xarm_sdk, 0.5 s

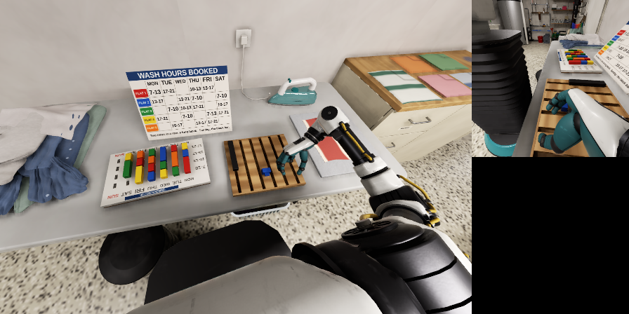R 315 -332 823, -54 19 -82, 33 94 0, 46, tips 15 16 124, 24 77 125, 6 77 125, -10 40 66, -22 39 59. Base. Head -17 52. Camera 105 -27 1363, 52 -18 -84, -30 -95 2
arm.set_servo_cartesian([315.4, -331.9, 823.2, 179.8, -35.1, 160.9])
arm.set_gripper_position(411)
arm.move_thumb(15.1, 15.9, 124.4)
arm.move_index(23.7, 77.2, 125.1)
arm.move_middle(5.8, 77.4, 125.4)
arm.move_ring(-9.7, 40.2, 65.9)
arm.move_little(-21.6, 38.9, 59.3)
base.move(0.0, 0.0, 0.0)
head.move(-17.3, 51.7)

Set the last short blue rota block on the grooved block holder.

arm.set_servo_cartesian([315.3, -332.1, 823.1, 179.8, -35.0, 160.9])
arm.move_thumb(15.2, 15.7, 124.5)
arm.move_index(23.7, 77.8, 125.2)
arm.move_ring(-9.8, 40.2, 65.3)
arm.move_little(-21.2, 39.4, 58.5)
base.move(-0.1, 0.0, 5.0)
head.move(-17.2, 51.5)
